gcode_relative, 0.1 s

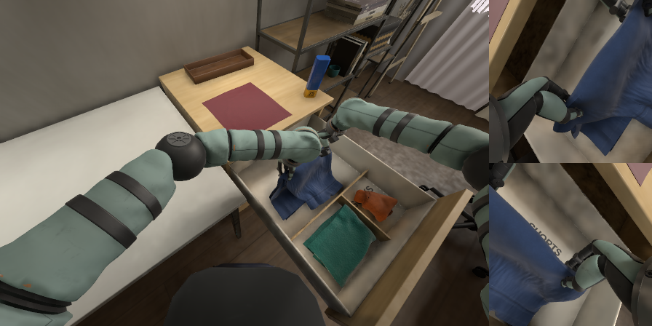R 593 -296 711, -36 -24 -90, 74 52 -43, 5, tips 6 23 104, 18 40 105, 3 42 107. L 489 -154 711, -39 -16 -91, -83 -36 43, 2, tips 16 -29 105, 18 -44 106, 1 -42 106. Base. Head 0 42. Camera 214 -2 1232, 54 0 -84, 0 -100 0

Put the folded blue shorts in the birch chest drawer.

T1 G91 G1 X4.2 Y2.3 Z-4.1 A0.0 B0.0 C0.0 S0.0
T2 G91 G1 X4.5 Y2.0 Z-4.5 A0.6 B-0.3 C0.4 S0.0
